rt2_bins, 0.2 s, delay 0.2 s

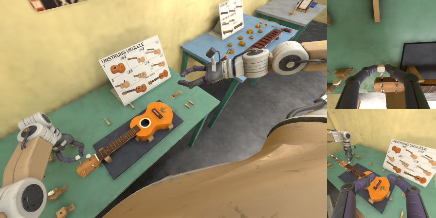R 400 -294 329, 63 62 -47, 70 -71 0, 27, tips 0 -22 146, 0 21 146. L 430 231 50, -26 -7 -96, 23 -97 1, 14, tips 0 15 146, 0 -16 146. Base. Head -28 54. Camera 80 -37 686, 51 -27 -81, -47 -88 0

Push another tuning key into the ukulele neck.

0 128 128 128 128 128 128 201 128 128 128 128 128 128 128 128 128 128 128 128 254 128 128 128 128 128 128 128 128 128 128 128
